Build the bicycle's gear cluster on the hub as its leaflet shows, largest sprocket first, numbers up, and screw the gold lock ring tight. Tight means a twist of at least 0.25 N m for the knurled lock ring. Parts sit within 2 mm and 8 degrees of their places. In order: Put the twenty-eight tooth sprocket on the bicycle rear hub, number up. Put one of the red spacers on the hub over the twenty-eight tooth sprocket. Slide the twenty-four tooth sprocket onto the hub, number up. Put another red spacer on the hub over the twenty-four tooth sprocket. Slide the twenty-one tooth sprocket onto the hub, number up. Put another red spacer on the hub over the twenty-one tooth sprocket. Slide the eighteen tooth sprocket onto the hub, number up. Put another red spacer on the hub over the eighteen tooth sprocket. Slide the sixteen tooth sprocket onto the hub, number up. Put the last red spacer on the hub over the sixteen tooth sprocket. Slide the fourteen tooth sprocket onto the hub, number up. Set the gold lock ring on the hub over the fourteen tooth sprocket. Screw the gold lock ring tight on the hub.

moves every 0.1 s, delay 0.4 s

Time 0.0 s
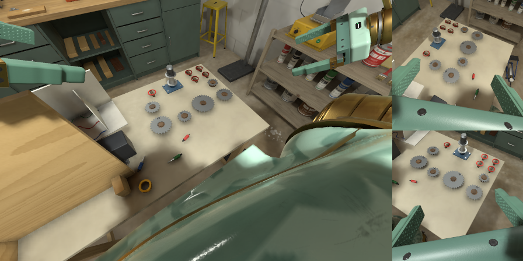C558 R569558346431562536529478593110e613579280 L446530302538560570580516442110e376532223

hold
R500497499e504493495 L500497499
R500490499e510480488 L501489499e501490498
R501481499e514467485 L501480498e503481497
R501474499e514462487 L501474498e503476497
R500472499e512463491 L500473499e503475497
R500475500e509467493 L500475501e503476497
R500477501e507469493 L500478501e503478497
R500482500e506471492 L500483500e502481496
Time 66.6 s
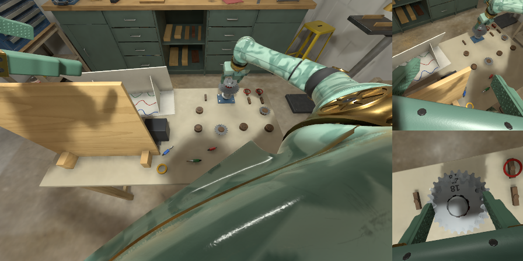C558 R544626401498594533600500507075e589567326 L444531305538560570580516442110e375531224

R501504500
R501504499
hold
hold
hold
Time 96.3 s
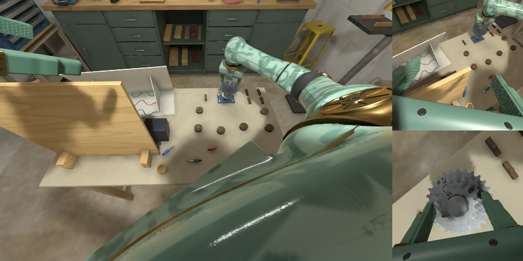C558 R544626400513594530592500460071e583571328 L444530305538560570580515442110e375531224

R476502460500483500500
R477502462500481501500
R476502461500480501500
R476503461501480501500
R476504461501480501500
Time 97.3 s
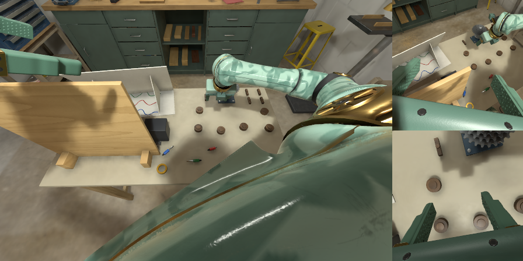C558 R521620363497593536600502503071e592569323 L444530305539560570580515442110e375531224

R477509462501481501500
R477509462501480501500
R478509462501480501500
R478509462501481501500
R477509461501481501500
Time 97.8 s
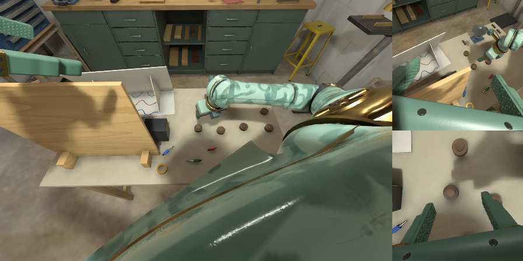C558 R510624345485593534594502535071e590576320 L444530305539560570580516442110e375531224

R478509462501481501500
R478509462501480501500
R478509462501480501500
R476510463501481501500
R474511466501481501500e478519491
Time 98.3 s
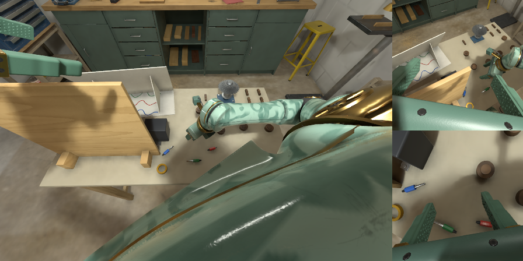C558 R497629323471592528573502568071e584585316 L444531305538560570580516442110e375531224

R470512471501480501500e475517493
R467515476501480501500
R464517484501485501500
R461518490500490500500
R465516495500495500500
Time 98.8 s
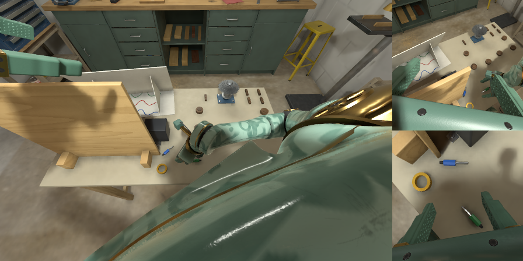C558 R484634303461590518544501590071e575594312 L444531305538560570580516442110e375531224

R472513498
R484507500500500501500
hold
hold
hold
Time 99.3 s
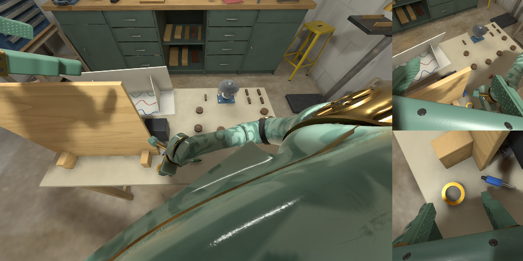C558 R465643295458590509521500598071e558600310 L444530305538560570580516442110e375531224

R500508498
R500516497
R500518497
R500516499500500500487
R500512499
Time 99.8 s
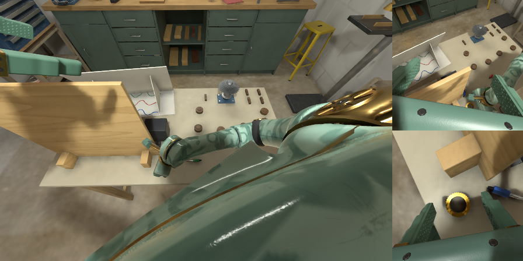C558 R461645295457590509521500598071e554601310 L444530305538560570580516442110e375531224

R500508500
R501505500
hold
hold
R500499500500500500472
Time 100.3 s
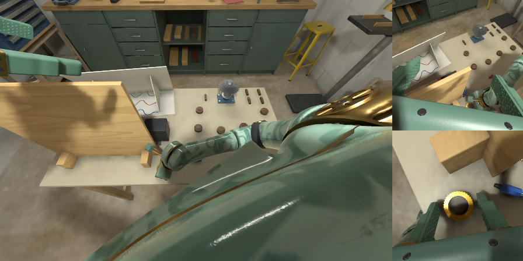C558 R461653294457590509521500598058e554602308 L444530305538560570580516442110e375531224

hold
hold
hold
hold
hold
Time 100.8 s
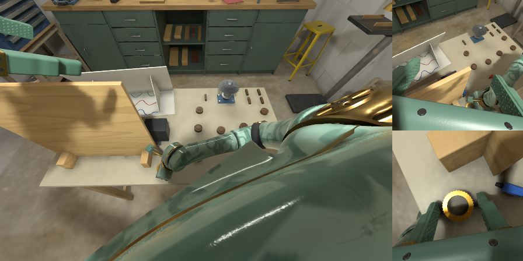C558 R461654294457590509521500598047e555602308 L444530305539560570580516442110e375531224

R502488500e503500499
R506476500
R518470500500503500500
R530468503500506500500
R538470512500511500500
R540473522500515500500
R538479533500517499500
